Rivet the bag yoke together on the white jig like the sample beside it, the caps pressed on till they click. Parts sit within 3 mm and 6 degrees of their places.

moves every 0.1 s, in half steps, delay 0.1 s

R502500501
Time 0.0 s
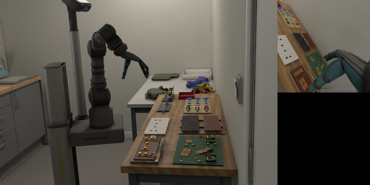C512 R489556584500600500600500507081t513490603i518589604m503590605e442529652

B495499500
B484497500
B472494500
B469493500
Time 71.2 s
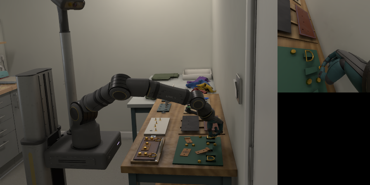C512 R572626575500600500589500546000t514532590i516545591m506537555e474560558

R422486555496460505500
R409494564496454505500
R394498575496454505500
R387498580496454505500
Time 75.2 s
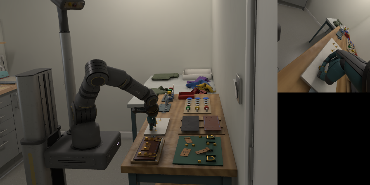C512 R505632623499600495518505598000t515531590i516544591m506538554e453546554

Rt500498500i500503500
R501500498t500497500i500503500
Rt500497500i500504500
Rt500499500i499504500m500499504
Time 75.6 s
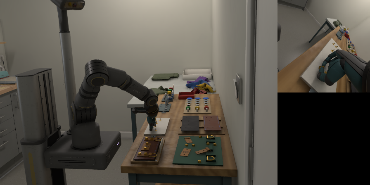C512 R505632623499600495518505598002t515528590i516548591m506538554e453546554

Rm500500505
Rt499500500i499502500m500500505
Rm500500505
hold
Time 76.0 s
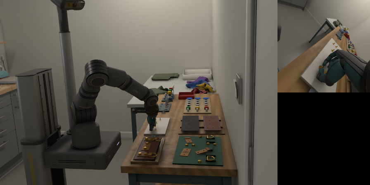C512 R505632623499600495518505598004t515527590i515551591m506537559e453546554

hold
R500478500
R500456500
R500438500
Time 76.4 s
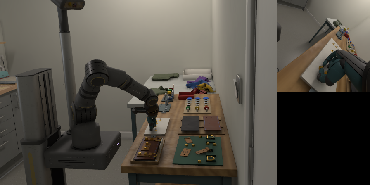C512 R505631623499600495518505598005t514527590i515552591m506537562e451545554

R500434500m500500501
R501450498
R501472498
hold
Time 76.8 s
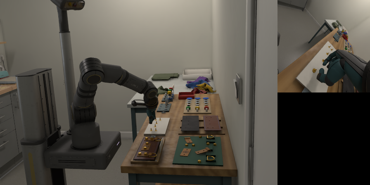C512 R505622623499600495518505598005t514527590i515552591m506537562e447543554

hold
hold
Ri500501501
Rt500495505i499508505m499501504
Rt500478513i498526508m498510521
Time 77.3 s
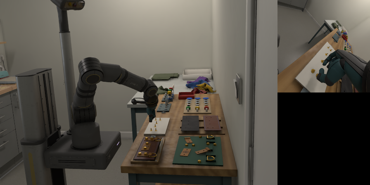C512 R505621623499600495518505598007t514526592i515554593m505537563e447543554

Rt499457508i501543503m498539534
Rt499453496i504544494m498566524
Rt497463487i504533490m500563506
Rt499480487
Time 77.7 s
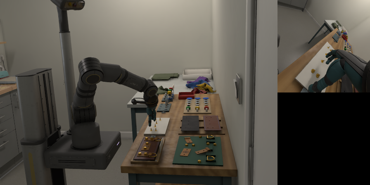C512 R505621623499600495518505598081t513477596i517603593m503595597e447543554

Rm501515494
hold
R504498500
R523494508
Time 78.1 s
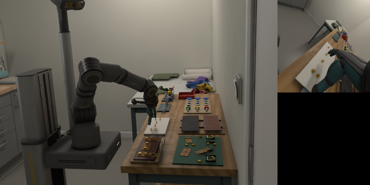C512 R505621623499600495518505598081t513469589i517610590m504610591e447543554

R541492516500502500500t500502502i501497502m500497502
R549492518500512500500t500508507i501492507m500492507
R545494516501526498500t500511509i500489509m500488509
R538496513502538496500t500510507i500488508m500488508
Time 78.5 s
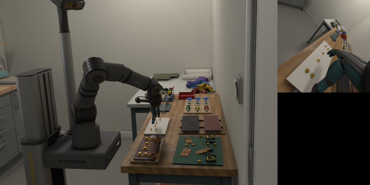C512 R512620626499600495523505597081t513475595i518603596m504603597e452543558

R532496512502546496500t500507504i500493504m500494503
R534498513503550497500t500504502i500494503m500495503
R535498514503550497500t500504502i500496502
R542500515503550497500t500501502i500501500m499500500
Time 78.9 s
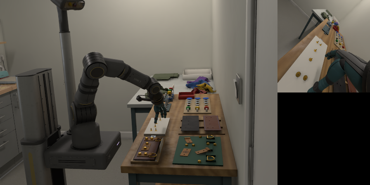C512 R517620628499600496547504588081t513483599i518594601m504595602e450538565

R547500517502550496500t500499499i500497502m500498501
R553498519501550498500t500498499i500499501m500499501
R556498521502550496500t500502501
R558498522502550496500t501503501
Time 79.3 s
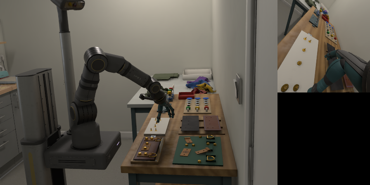C512 R525620631499600497569503572081t513482600i518593602m504594603e451534576

R558496522502550496500t500503501
R558496522502550496500
R558494522502550496500
R557496524502550496500
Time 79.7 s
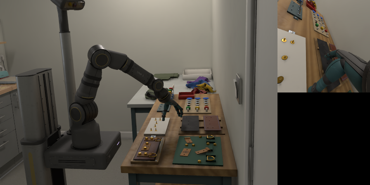C512 R534620635499600498586502550081t513486601i518593602m504594603e453533588

R557496524502552495500
R554498522502552496500
R551500519502552496500
R545500516502550496500
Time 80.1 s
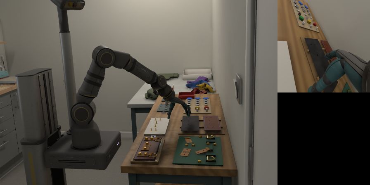C512 R543620638500600499597500525081t513486601i518593602m504594603e457535598

R540502514502550496500
R534500513502550495500
R530502511502550496500
R540508514502542496500
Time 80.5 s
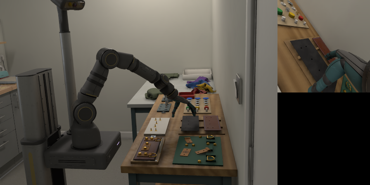C512 R549620641502600500600498497081t513485601i518593602m504594603e460537605

R547514517501532498500
R547524517
R538530513
R523524508
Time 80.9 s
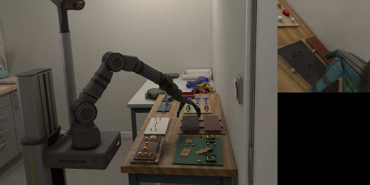C512 R556623644503600499599497483081t513485601i518593602m504594603e466543610

R512514503
hold
hold
hold
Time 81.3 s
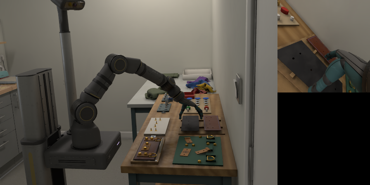C512 R557625644503600499599497483081t513485601i518593602m504594603e468544611

R499510497
R497520497500502500500
R497528497
R498528495
R500524496
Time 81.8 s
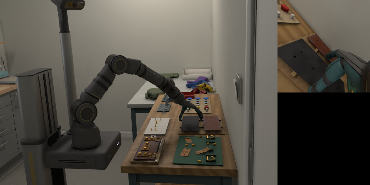C512 R557629644503600499598497483081t513485601i518593602m504594603e468545612

R499518497501500498500
hold
hold
hold
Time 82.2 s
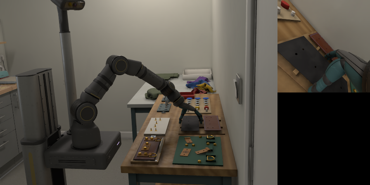C512 R557631644504600499598496483081t513485601i518593602m504594603e469546613

Rt500502501i500497501m500497501
Rt500504502i500495502m500495502
Rt500504502i500496502m500495502
Rt500503502m500496501
Rt500503501i500498501m500496500
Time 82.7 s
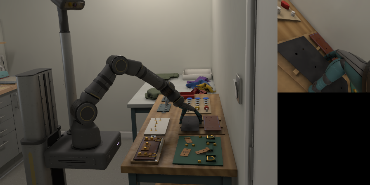C512 R557631644504600499598496483081t513488603i518589604m504589605e469546613

Rt500499500i500497501m500495500
Rt500501500i500502499m500499500
Rt500505502i500501500
hold
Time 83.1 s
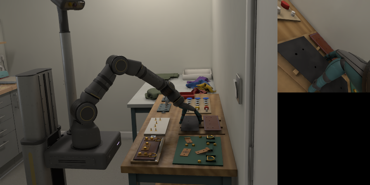C512 R557631644503600500598496483081t513488603i518589604m504587605e469546613

Rm500498500
Rt500503501m500497501
hold
R501500498i500499500
hold
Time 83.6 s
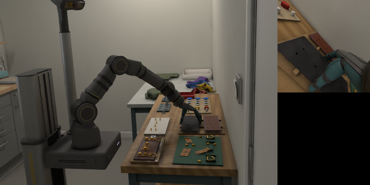C512 R557631644503600500598496483081t513489603i518590604m504588605e469546613

hold
R501492498
R501484498
R501478498
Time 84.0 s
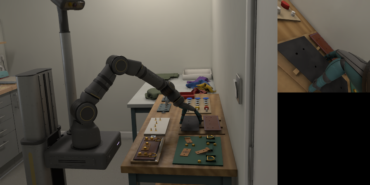C512 R557630644503600500598497483081t513489603i518590604m504588605e469546613

R499476497
R499482497
hold
hold
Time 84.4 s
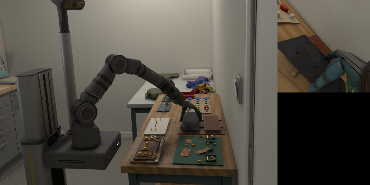C512 R557628644504600499598496483081t513489603i518590604m504588605e468545612

hold
hold
R494486499
R483476499
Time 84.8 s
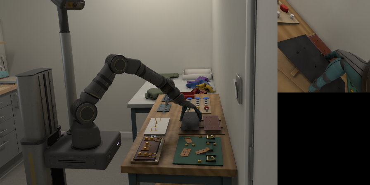C512 R557627644504600499598496483081t513489603i518590604m504588605e468545612

R463468499
R441470500499500502500
R419476500
R402484499
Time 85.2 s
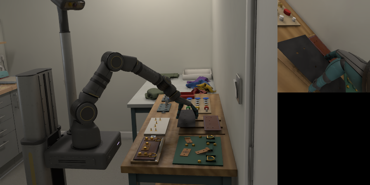C512 R551623644504600499598496483081t513489603i518590604m504588605e464541611

R389492498497500501500
R384496498
R386500499497502503500
R391502499
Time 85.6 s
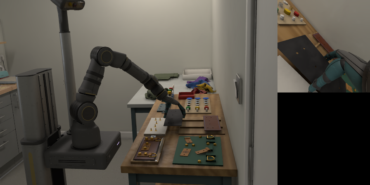C512 R531622644503600498598496483081t513489603i518590604m504588605e450533607

R403506500
R419508499
R439512499499500502500
R457514498
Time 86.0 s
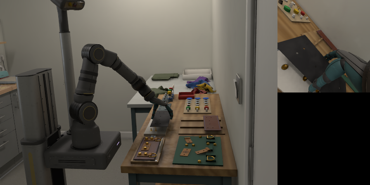C512 R517623644503600498598497482081t513489603i518590604m504588605e443531604

hold
R489506500
hold
hold
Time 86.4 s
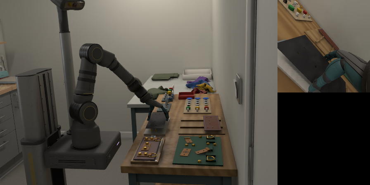C512 R514624644502600497598497482081t513489603i518590604m504588605e442530604

R501500498
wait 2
R502504496499500502500
R502506496497500501500
R502510496
R499512497497500501500
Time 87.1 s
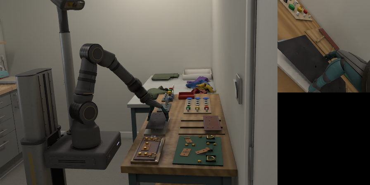C512 R514625644502600496598498482081t513489603i518590604m504588605e442531605

R499512497497500501500t499503501
R499510497
R502508496497498501500
R502508496
